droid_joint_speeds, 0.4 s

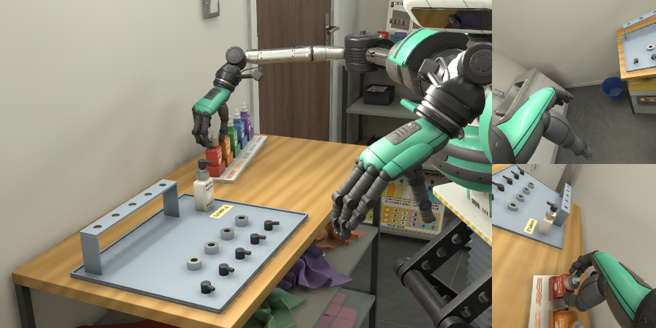R joints 81 84 -75 72 118 -63 -54, 498 -539 105, -1 -1 -100, 83 56 -1, 38, tips 15 20 124, 24 73 126, 6 73 125, -10 40 66, -21 39 59. L joints 1 69 47 133 80 -101 28, 370 363 275, 0 0 -100, -100 0 0, 96, tips 15 12 123, 21 -106 124, 4 -106 125, -13 -107 122, -28 -104 102. Torso joints 230. Base. Camera 653 1094 636, -14 -93 -34, -99 16 -3

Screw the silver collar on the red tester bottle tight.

[0.16, -0.30, -0.08, -0.52, 0.16, -0.54, -0.78, 0.61, 0.000, 0.000, 0.000, 0.000, 0.000, 0.000, 0.000, 0.000, 0.000, 0.000, 0.000, 0.000, 0.000, 0.000, 0.000, 0.00, -0.01, 0.01, 0.01, 0.00, -0.01, 0.00, 0.00, 0.000, 0.000, 0.000, 0.000, 0.000, 0.000, 0.000, 0.000, 0.000, 0.000, 0.000, 0.000, 0.000, 0.000, 0.000, 0.000, 0.000, 0.000, 0.000]
